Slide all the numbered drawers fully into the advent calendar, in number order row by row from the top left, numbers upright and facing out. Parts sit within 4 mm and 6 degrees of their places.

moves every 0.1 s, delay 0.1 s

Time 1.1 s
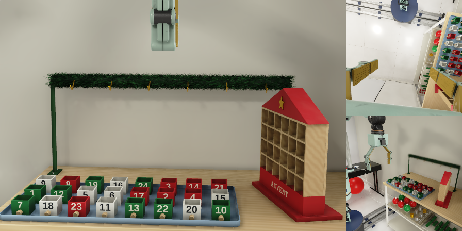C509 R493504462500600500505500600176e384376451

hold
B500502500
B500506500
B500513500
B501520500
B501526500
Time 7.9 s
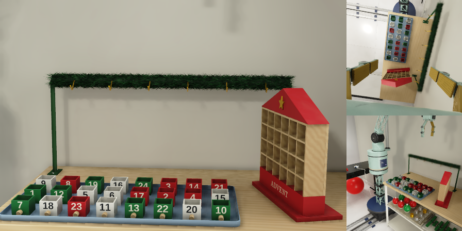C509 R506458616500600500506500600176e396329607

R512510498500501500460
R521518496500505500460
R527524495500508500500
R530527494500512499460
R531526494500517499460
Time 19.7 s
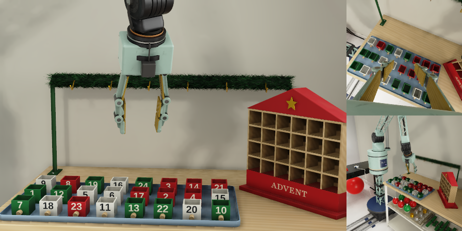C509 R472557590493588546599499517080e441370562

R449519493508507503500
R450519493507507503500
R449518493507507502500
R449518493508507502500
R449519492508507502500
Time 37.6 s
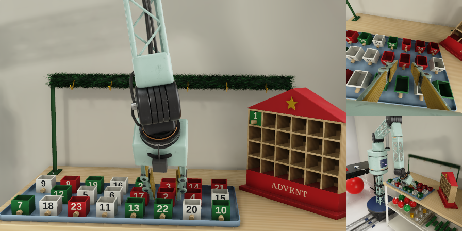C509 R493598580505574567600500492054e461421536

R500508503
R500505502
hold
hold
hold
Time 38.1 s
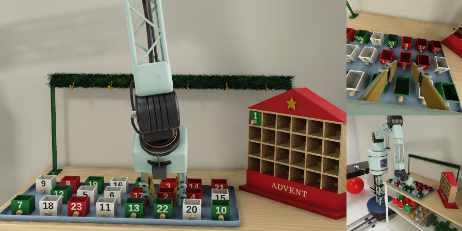C509 R493600581506574567600500492054e462423537

R500500500500500500460
R500500500500500500460
R500501500500500500460
R500500500500500500460
R500500500500500500490
R500500500500500500490
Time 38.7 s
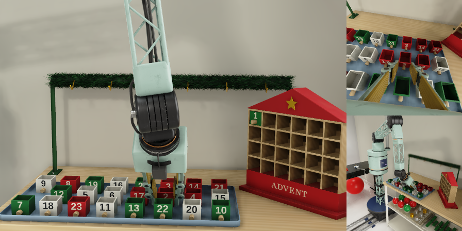C509 R493601581506574567600500492042e462423537

R500500500500500500490
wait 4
R500494499
R500485497
R500474494
R501467494
R508461496501502501500
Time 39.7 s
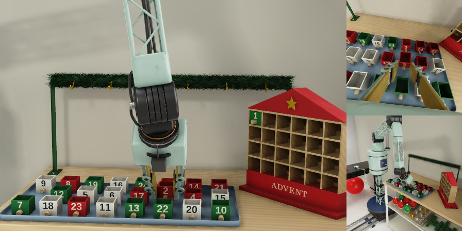C509 R493592580507575566600499491042e458414537

R516460500501505500500
R524464505502510500500
R529470509503514499500
R532475511504517498500
R533478513504519497500
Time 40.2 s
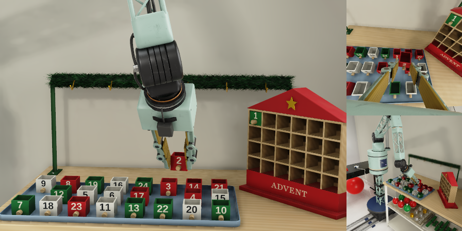C509 R504573581518574565597500474042e454399542

R534479513504519497500
R534481513503519497500
R535481513503519497500
R535481515503519497500
R535483515503519498500
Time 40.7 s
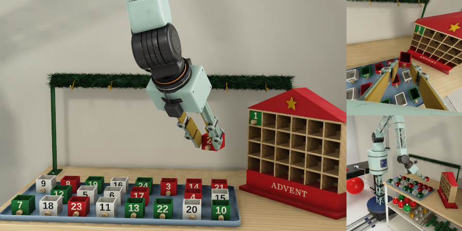C509 R523562588541569559582499443042e453391553

R536484515503518498500
R535486516502516497500
R534489518501514497500
R530493518500509498500
R525497515500505499500
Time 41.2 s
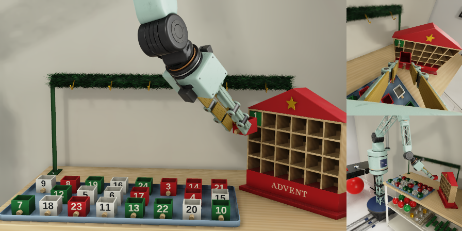C509 R542555597558566548563501423042e455387567

R517500512
R511501508
R505501504
hold
hold
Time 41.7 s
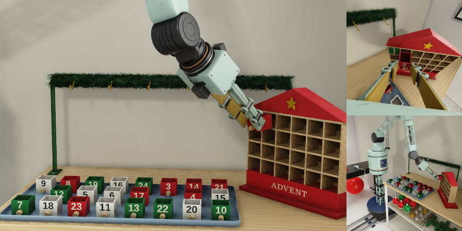C509 R549554601559566546561500421042e457389571

hold
R503501502
R505501504
R506500505
R505499505
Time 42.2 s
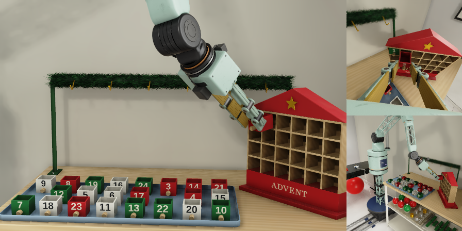C509 R550555602559566547562500421042e457389572

R504499504499500500500
R504500504498500502500
R506498505497500504500
R509497507496501505500
R511496509496501504500
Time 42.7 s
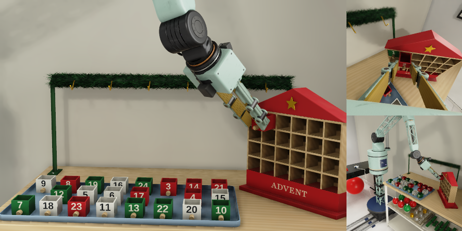C509 R553554605557569545562501421042e457388576

R511497509496501503500
R510498507497500502500
R507499506
R504499502
R501499501500501500500
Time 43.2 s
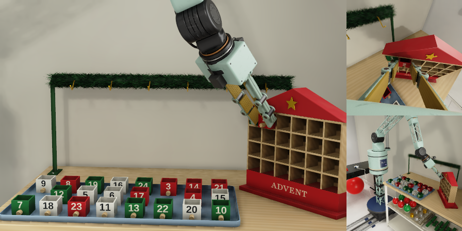C509 R558553609553574541562500421042e457387581

hold
hold
R500500500500499500511
hold
hold
